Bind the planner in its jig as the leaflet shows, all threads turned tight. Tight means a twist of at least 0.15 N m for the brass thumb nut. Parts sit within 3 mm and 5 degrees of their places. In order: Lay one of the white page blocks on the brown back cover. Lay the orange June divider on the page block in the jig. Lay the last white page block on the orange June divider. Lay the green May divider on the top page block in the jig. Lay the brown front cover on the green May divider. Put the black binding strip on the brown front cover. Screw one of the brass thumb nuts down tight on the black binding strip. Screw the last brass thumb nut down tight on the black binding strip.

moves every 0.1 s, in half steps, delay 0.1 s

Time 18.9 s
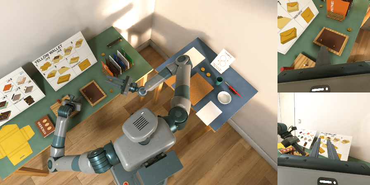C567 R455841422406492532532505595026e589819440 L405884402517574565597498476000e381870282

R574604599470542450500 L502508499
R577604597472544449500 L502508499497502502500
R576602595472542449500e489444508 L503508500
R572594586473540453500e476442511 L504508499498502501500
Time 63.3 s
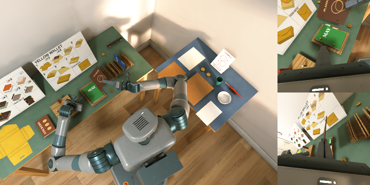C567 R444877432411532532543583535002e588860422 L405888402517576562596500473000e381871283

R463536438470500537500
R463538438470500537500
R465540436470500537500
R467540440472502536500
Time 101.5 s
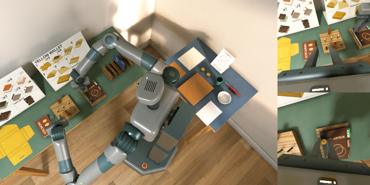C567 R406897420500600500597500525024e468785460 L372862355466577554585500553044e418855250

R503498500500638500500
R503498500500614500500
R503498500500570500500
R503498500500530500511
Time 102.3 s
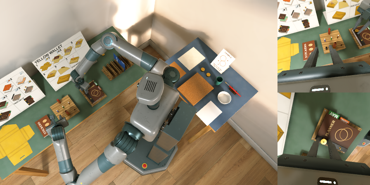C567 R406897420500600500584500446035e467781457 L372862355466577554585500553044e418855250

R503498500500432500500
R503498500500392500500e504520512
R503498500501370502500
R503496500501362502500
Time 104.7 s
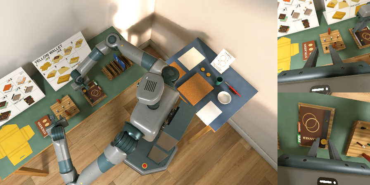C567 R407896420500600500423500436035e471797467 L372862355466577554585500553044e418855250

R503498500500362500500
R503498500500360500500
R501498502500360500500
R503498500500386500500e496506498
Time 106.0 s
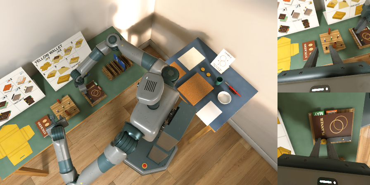C567 R407896420500600500544500410024e472799467 L372862355466577554585500553044e418855250

R502498499500508500500
R502498499500546500500
R502498499500590500500
R503498500498622501500
R503498500498634501500e496494495
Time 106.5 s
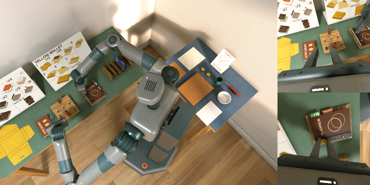C567 R407896420500600500523500403024e471799467 L372862355466577554585500553044e418855250

R503498500498636501500
R503498500500638500500
R503498500500638500500
R503498500500640500500
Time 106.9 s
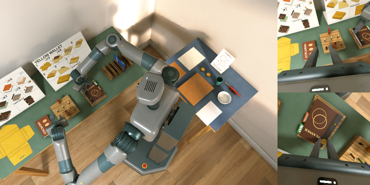C567 R407896420500600500456500410024e471797467 L372862355466577554585500553044e418855250

R503498500500640500500e494494492
R503498500500640500500
R503498500498638501500
R503498500500638500500e498490494
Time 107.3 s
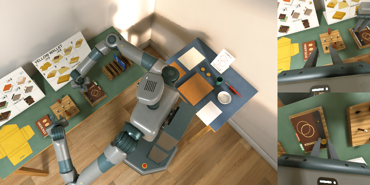C567 R406896420500600500402500481024e471796466 L372862355466577554585500553044e418854250

R503498500500638500500
R503498500500638500500
R503498500500638500500
R503498500500640500500e494484489
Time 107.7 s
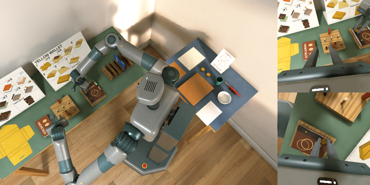C567 R406896420500600500414500550024e470794465 L372862355466577554585500553044e418855250

R503498500500640500500
R503498500500640500500
R503498500500638500500
R503498500500638500500
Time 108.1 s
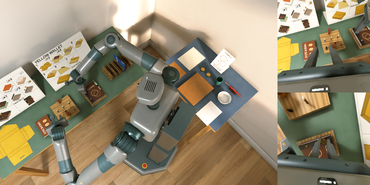C567 R406896420500600500478500598024e470791464 L372862355466577554585500553044e418855250

R504498499500638500500
R504498499500638500500e494478485
R504498499500638500500
R504498499500638500500
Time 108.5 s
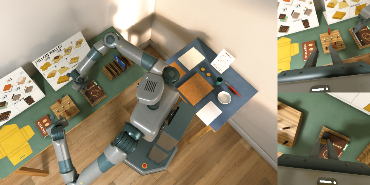C567 R406896420500600500564500577024e469788462 L372862355466577554585500553044e418855250

R504498499500640500500
R503498500500640500500
R502498499500640500500
R502498499500630500500
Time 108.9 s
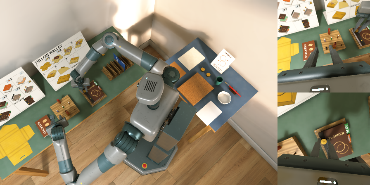C567 R406896420500600500600500505024e468784460 L372862355466577554585500553044e418855250

R502498499500592500500
R503498500500550500511
hold
R503498500500496500500
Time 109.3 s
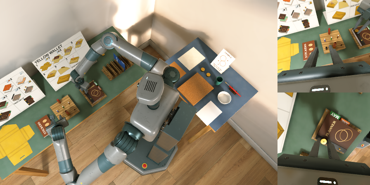C567 R406896420500600500587500450028e467781457 L372862355466577554585500553044e418855250

R503498500500454500500
R503498500500410500500
R503498500500378500500
R503498500500366500500
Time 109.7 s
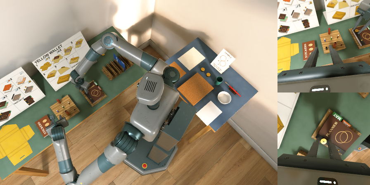C567 R406896420500600500594500466035e467782458 L372862354466577554585500553044e418855250

R503498500500362500500
R503498500500360500500e504524512
R503498500498360501500
R501498502498362501500
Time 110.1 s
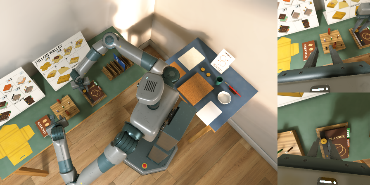C567 R407896420500600500590500544035e468787461 L372862355466577554585500553044e418855250

R503500500500362500500
R503498500501362502500
R503498500501360502500
R503498500500360500500e501520504
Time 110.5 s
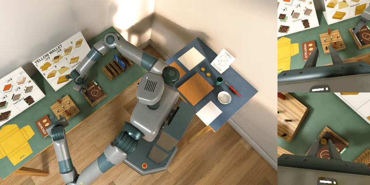C567 R406896420500600500529500596035e469790463 L372862355466577554585500553044e418855250

R503498500500362500500
R501498502500362500500
R503498500500362500500
R503498500500360500500
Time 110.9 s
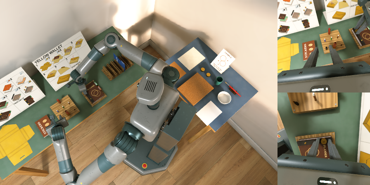C567 R406896420500600500459500591035e470793465 L372862355466577554585500553044e418855250

R503498500500360500500e502512503
R503498500500362500500
R503498500500362500500
R503498500500362500500
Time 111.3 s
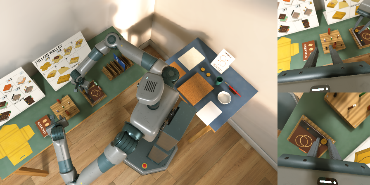C567 R406896420500600500402500522035e471795466 L372862355466577554585500553044e418855250

R503498500500362500500
R503498500500362500500e500510500
R503498500500360500500
R503498500500360500500
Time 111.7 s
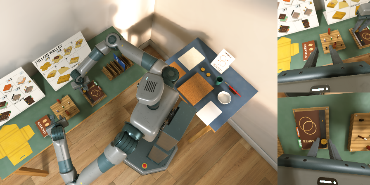C567 R407896420500600500412500453035e471797467 L372862355466577554585500553044e418855250

R503498500500360500500
R503498500500362500500
R503498500501362502500e496510498
R503498500501368502500
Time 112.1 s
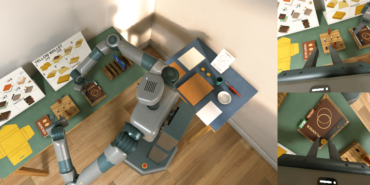C567 R407896420500600500485500401035e472799467 L372862355466577554585500553044e418855250

R503498500501406502500
R503500500500450500500
hold
hold
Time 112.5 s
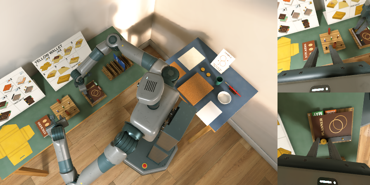C567 R407896420500600500544500410035e472800468 L372862355466577554585500553044e418855250

hold
hold
R503498500500500500465
hold
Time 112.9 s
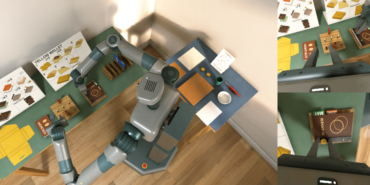C567 R406896420500600500545500411035e472800468 L372862355466577554585500553044e418855250

hold
hold
R503498500500526500500
R503498500500568500500
R503498500500608500500
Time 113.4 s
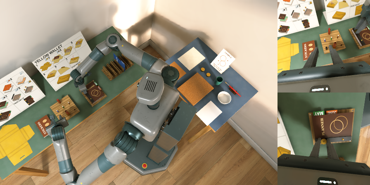C567 R406896420500600500542500409024e472800467 L372862355466577554585500553044e418855250

R503498500500630500500e495492494 Le498502501
R503498500500638500500
R503498500500640500500
R503498500500640500500
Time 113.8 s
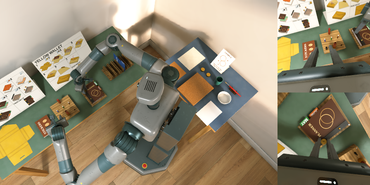C567 R406896420500600500475500403024e471798467 L372862355466577554585500553044e418855250

R503498500500638500500
R503498500500638500500e493492490
R503498500500638500500
R503498500500640500500
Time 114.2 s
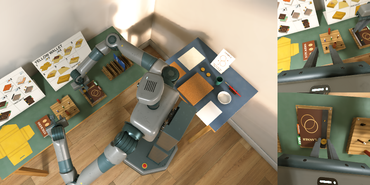C567 R406896420500600500412500452024e471797467 L372862355466577554585500553044e418855250

R503498500500640500500
R503498500500640500500e496488491
R503498500500640500500
R503498500500640500500
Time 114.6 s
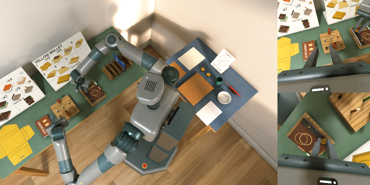C567 R406896420500600500405500532024e470795466 L372862355466577554585500553044e418855250

R503498500500638500500
R503498500500638500500
R503498500500638500500
R503498500500640500500
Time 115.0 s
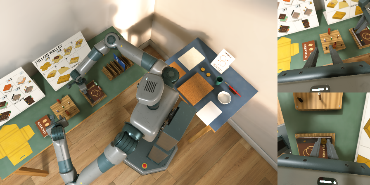C567 R406896420500600500449500586024e470793465 L372862355466577554585500553044e418855250

R503498500500640500500e493482488
R503498500500640500500
R503498500500640500500
R503498500500640500500
